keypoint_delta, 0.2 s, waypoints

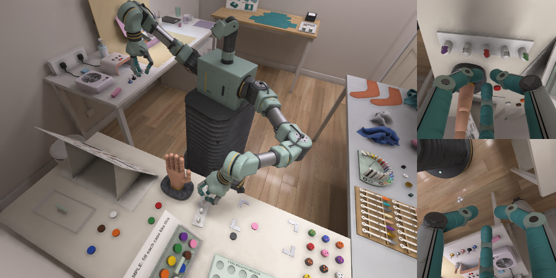R -292 522 908, 1 100 0, -99 1 -15, 28, tips 0 -22 147, 19 11 147, -19 11 146. L 33 746 393, -36 93 6, 32 19 -93, 13, tips 0 14 147, 12 -7 146, -13 -7 147. Base. Camera 844, 4 73 68, 100 -6 0

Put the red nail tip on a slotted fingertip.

R500500501494500499503500500i500500500m500500500 L503528494496500504501498515t500499500i499501500m500500500 B500500500
